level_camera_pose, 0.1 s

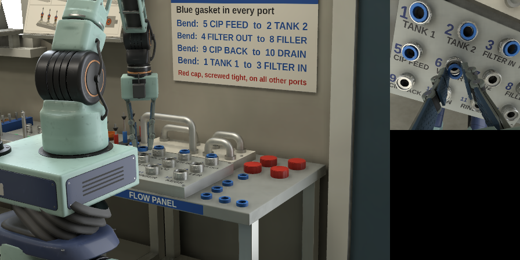R -152 441 1697, 0 100 -1, 100 0 2, 26. Base. Camera 527, -1 24 97, 100 2 0
R462610674500600499600500502026 B500500500

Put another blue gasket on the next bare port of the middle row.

R462612675500600500600500502000
